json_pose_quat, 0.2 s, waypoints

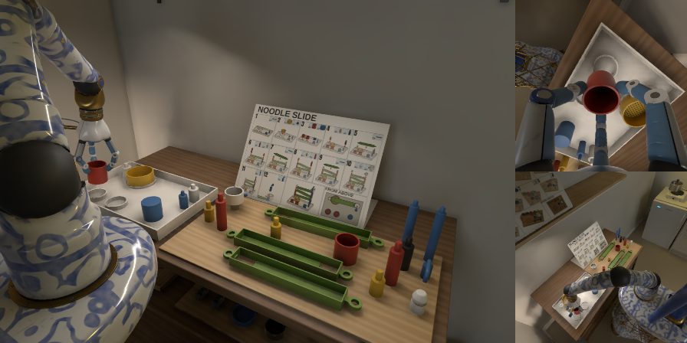R 398 389 123, -6 11 -99, 100 7 -5, 49, tips 0 -32 146, 28 16 146, -29 17 146. Base. Camera -151 -484 554, 78 45 -44, 50 -87 0
{"arm": {"position": [0.398, 0.389, 0.123], "rotation": [0.060, -0.682, -0.729, -0.019], "gripper": 0.049, "thumb": [0.000, -0.032, 0.146], "index": [0.028, 0.016, 0.146], "middle": [-0.029, 0.017, 0.146]}, "base": [0.000, 0.000, 0.000]}

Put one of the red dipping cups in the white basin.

{"arm": {"position": [0.397, 0.412, 0.098], "rotation": [0.052, -0.697, -0.715, -0.018], "gripper": 0.035, "thumb": [0.000, -0.018, 0.141], "index": [0.009, 0.005, 0.138], "middle": [-0.009, 0.004, 0.138]}, "base": [0.000, 0.000, -0.001]}
